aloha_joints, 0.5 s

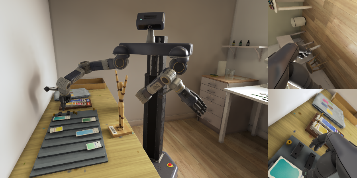R joints 70 79 -101 81 56 -108 143, 385 -517 82, 1 -5 -100, -65 -76 4, 56, tips 15 11 124, 24 82 126, 6 83 126, -10 41 66, -22 39 60. L joints -70 45 82 135 -95 -93 -34, 200 341 185, -70 29 -65, -58 -76 29, 96, tips 15 12 123, 21 -106 124, 4 -106 125, -13 -107 122, -28 -104 102. Torso joints 519. Base. Camera 1119 432 533, -86 -44 -27, -46 89 1
[-1.216, 0.791, 1.433, 2.352, -1.653, -1.624, -0.600, 1.00, 0.015, 0.012, 0.123, 0.021, -0.106, 0.124, 0.004, -0.106, 0.125, -0.013, -0.107, 0.122, -0.028, -0.104, 0.102, 1.224, 1.380, -1.760, 1.418, 0.971, -1.889, 2.497, 0.59, 0.015, 0.011, 0.124, 0.024, 0.082, 0.126, 0.006, 0.083, 0.126, -0.010, 0.041, 0.066, -0.022, 0.039, 0.060, 0.519, 0.000, 0.000, 0.000]

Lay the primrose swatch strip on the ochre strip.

[-1.212, 0.794, 1.425, 2.354, -1.659, -1.625, -0.605, 1.00, 0.015, 0.012, 0.123, 0.021, -0.106, 0.124, 0.004, -0.106, 0.125, -0.013, -0.107, 0.122, -0.028, -0.104, 0.102, 0.840, 1.386, -1.741, 1.126, 1.090, -1.900, 2.545, 0.59, 0.015, 0.011, 0.124, 0.024, 0.082, 0.126, 0.006, 0.083, 0.126, -0.010, 0.041, 0.066, -0.021, 0.038, 0.059, 0.517, 0.000, 0.000, 0.000]
